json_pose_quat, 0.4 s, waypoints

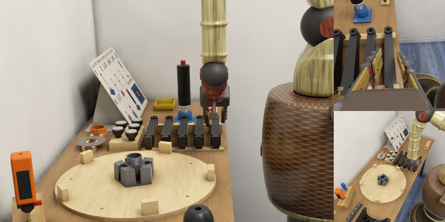R 368 -129 93, 12 -70 -70, -99 -17 0, 37. Base. Camera 87 1429 582, 27 -92 -28, -96 -27 -4
{"arm": {"position": [0.368, -0.129, 0.093], "rotation": [0.248, 0.707, -0.594, 0.294], "gripper": 0.037}, "base": [0.000, 0.000, 0.000]}

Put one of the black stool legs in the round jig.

{"arm": {"position": [0.367, -0.129, 0.051], "rotation": [0.246, 0.708, -0.593, 0.294]}}
